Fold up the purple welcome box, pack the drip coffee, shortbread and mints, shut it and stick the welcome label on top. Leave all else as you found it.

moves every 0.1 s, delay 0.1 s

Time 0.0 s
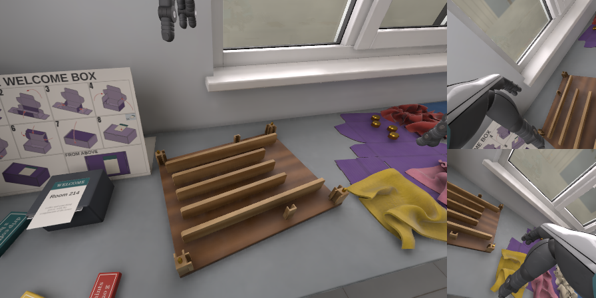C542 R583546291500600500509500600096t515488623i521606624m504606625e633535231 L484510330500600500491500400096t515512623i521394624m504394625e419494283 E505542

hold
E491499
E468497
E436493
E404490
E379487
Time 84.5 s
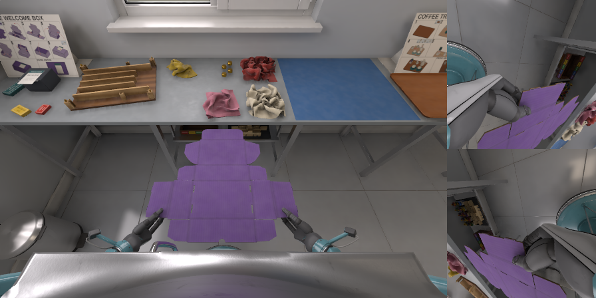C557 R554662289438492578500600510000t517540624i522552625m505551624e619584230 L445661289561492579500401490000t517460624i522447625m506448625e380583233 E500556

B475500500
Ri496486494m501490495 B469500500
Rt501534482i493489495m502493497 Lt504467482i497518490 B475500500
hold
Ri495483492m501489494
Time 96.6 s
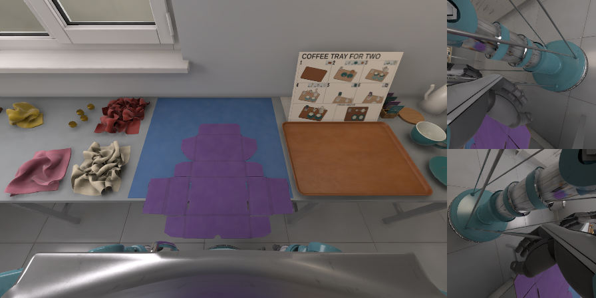C557 R535658260514591539409527468020t515529624i521564625m505564625e612590224 L456658260487591539409473532020t515471625i522436625m504436625e378581232 E500556

R493503507479521512500 L507504507479479488500
R494505507480520512500 L506505507480479489500
R495505506482518511500 L505505506482482490500
R496504505486515509500 L504504505486485491500
R498503503492509505500 L503503502492491494500
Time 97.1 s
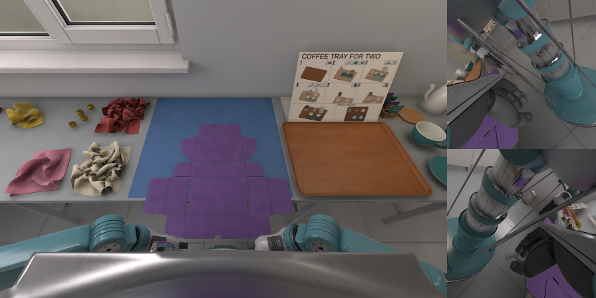C557 R531660261503600505400503495020t515529624i521564625m505564625e612591227 L460660262497600505400497505020t515471625i522436625m504436625e379581236 E500556

L501501501497497498500
R500500500
hold
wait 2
L500500499
L500500498
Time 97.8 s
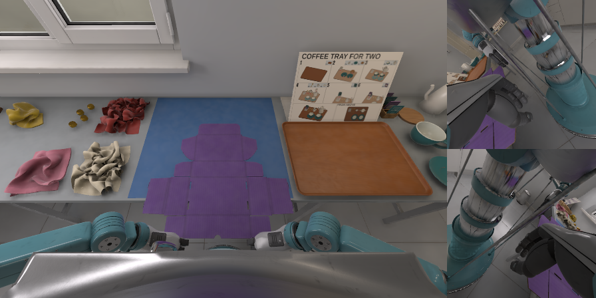C557 R531661262500600500400500500020t515529624i521564625m505564625e612591227 L460661262500600500400500500020t515471625i522436625m504436625e379581236 E500556

hold
hold
hold
R500502509 L499502510
R500503519 L499503520
R500502527 L500502527
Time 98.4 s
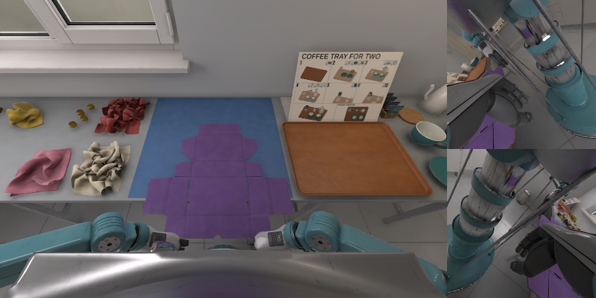C557 R531661263500600500400500500020t515529624i521564625m505564625e612592229 L460661263500600500400500500020t515471625i522436625m504436625e379581237 E500556

R500500531 L501500530
R500499531m499500500 L500499531
R500499531 L500499531
R499499531 L500500531
R500499531 L500500531
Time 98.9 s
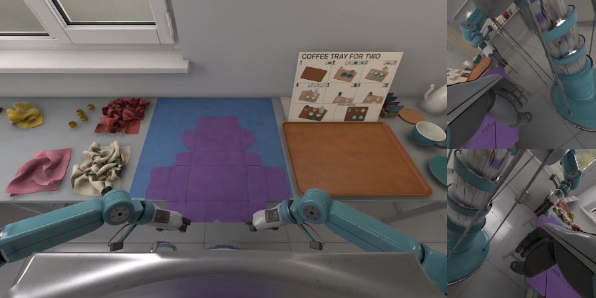C557 R531661279500600500400500500020t515529624i521564625m504564625e608594238 L460661278500600500400500500020t515471625i522436625m504436625e382583245 E500556

R500500527 L499498532
R500500523 L499498529
R500499519 L500500519
R500496515 L500497515
R501482507500501501500 L499482507500499499500
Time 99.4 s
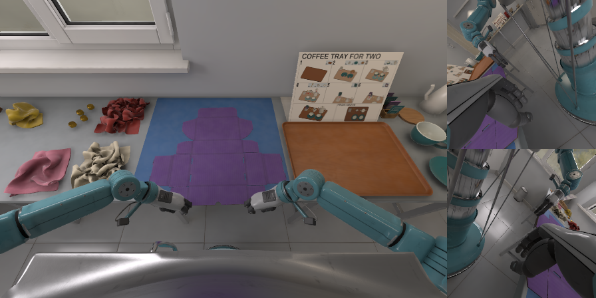C557 R531661293500600500400500500020t515529624i521564625m504564625e604596248 L460661293500600500400500500020t515471625i522436625m504436625e387585253 E500556

R503468500500502503500 L497468500500498497500
R508467497501506507500e519489486 L493467497501494493500
R512474499501509512500 L488475498502490488500
R513484501501511515500 L486483501502489485500
R513491502502511515500 L486490503502489485500
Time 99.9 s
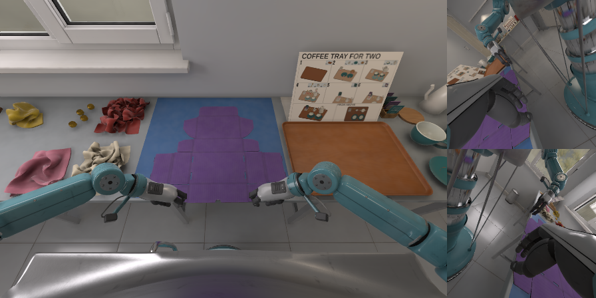C557 R534647294490599502401490508020t515529624i521564625m504564625e611591243 L458648293510599502401510492020t515471625i522436625m504436625e379578249 E500556

R513496503502510513500 L488496503501490487500
R511498503501508510500 L489499503501492490500
R506500502501505506500 L494500502501495494500
hold
L500500500
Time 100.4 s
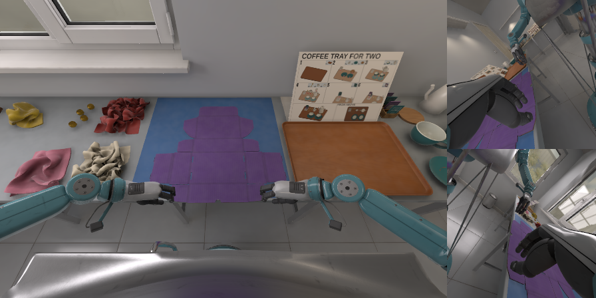C557 R538644295470595507408469523020t515529624i521564625m504564625e616587234 L453645295530595507408531477020t515471625i522436625m504436625e375574240 E500556

hold
B501500500
B509502502
B523505505
B533507508
B532507507
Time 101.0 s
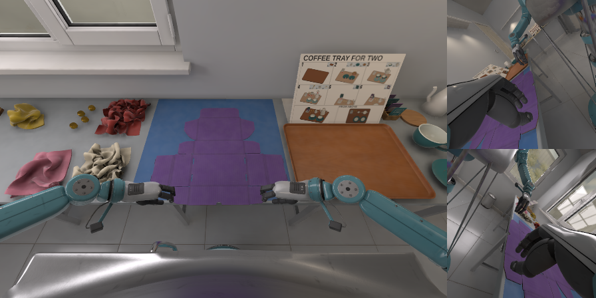C556 R538644296470595508408469523020t515529624i521564625m504564625e616587235 L452644295530595508408531477020t515471625i522436625m504436625e374574242 E500556

B520504504
hold
hold
hold
R500500501
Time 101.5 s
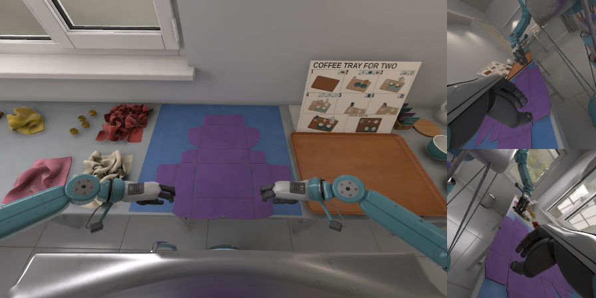C557 R538645295470595508408469523020t515529624i521564625m504564625e616587235 L453644295530595507408531477020t515471625i522436625m504436625e374574241 E500556

hold
hold
hold
hold
R506503500501500504500 L501502501501500496500
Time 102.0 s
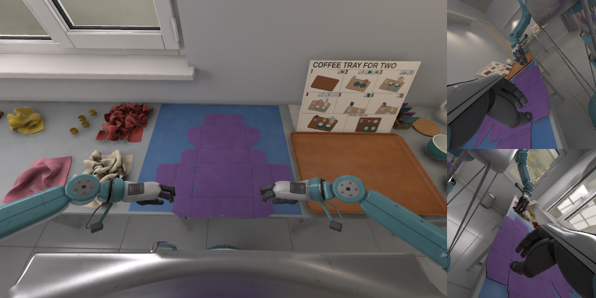C557 R538644295470595508408469523020t515529624i521564625m504564625e616587234 L453645295530595507408531477020t515471625i522436625m504436625e375574240 E500556

R512506500502500508500 L502505502502500492500
R517510500502500511500 L504510503503500489500
R517513501502501511500 L505514503503501489500
R510517501502501508500 L504517502502500492500
R503519500 L504519501501500497500
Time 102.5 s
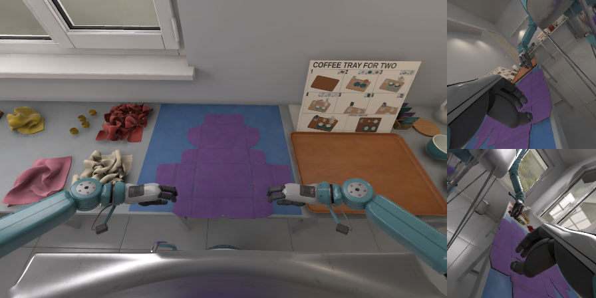C557 R544648295457590510413456522020t515529624i521564625m504564625e615589229 L455648296543590510413544479020t515471625i522436625m504436625e379582236 E500556

R498520500 L503520500
R497518500 L501519500
R498512499 L500512499
L500505499
Rt500497501
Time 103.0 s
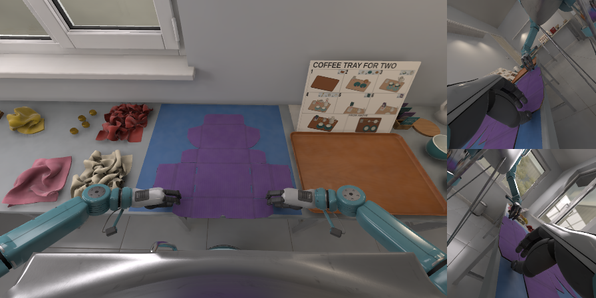C557 R544657296454588512415453522017t515532623i521564625m504564625e609594229 L456657296546588511414547479016t515467624i522436625m504436625e385588236 E500556

R499503500t500496501 Lt500505501
R499502500t500495502 Lt500506501
R499501500t500494502 L502501500t500507502
R498499500t500493502 L503499500t500508502
R494499500 L506499499t500508502
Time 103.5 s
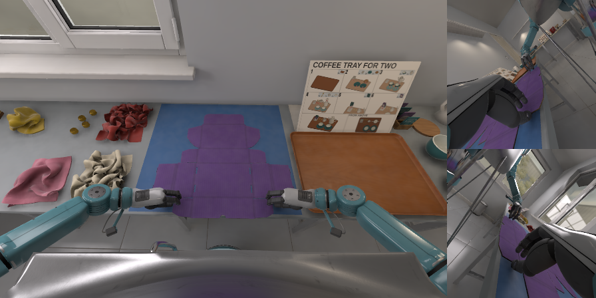C557 R544656295454588511415453522017t515532624i521564625m504564625e609594229 L456656296546588511414547480017t515468624i522436625m504436625e385588236 E500556

R490500500t500494501 L509500499
R490501500 L509501499t501506501
R493501500 L507502500
R495499500 L506500500t501503500
R495497500t501499500 L505498499t502501500
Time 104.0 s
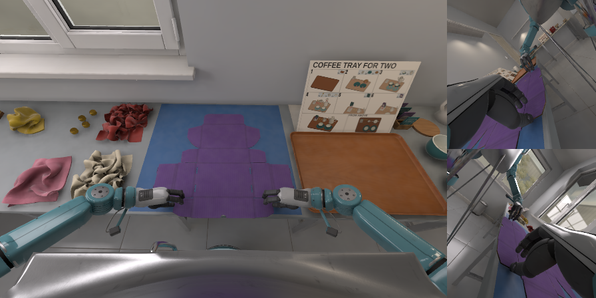C557 R541655296455588512414453522023t514526625i521564625m504564625e609594229 L459655296545589511414547479024t514475625i522436625m504436625e385588237 E500556

R495494500t502501500 L505495499t502499500
R496492499t502503499 L505492499t502496500
R496489499500500499500t502506499 L505489500500500500500t502494499e494492505
R494487500499500498500t502509499 L506487500499500502500t502491499e492489508
R491485500498500495500t503511498 L509485501498500506500t503489499
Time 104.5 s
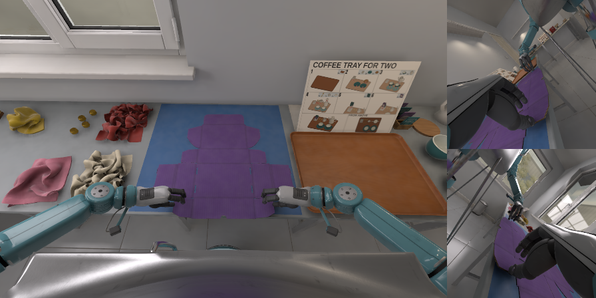C557 R539651296456589511414455522028t514521625i521564625m504564625e610593229 L461652296544589511413545479029t514480626i522436625m504436625e383587237 E500556

R488484500497500491500t503513498 L513483500497500509500t503487498
R483483500497499488500t503515497 L517482500496500512500t503485498
R478483500496499486500t504515497e504494526 L522483500496500513500t503483497
R473486501496500486500t504516497e494504526 L526486500496500514500t504483497
R471491501496501486500t504516497 L530490500496500515500t504482496
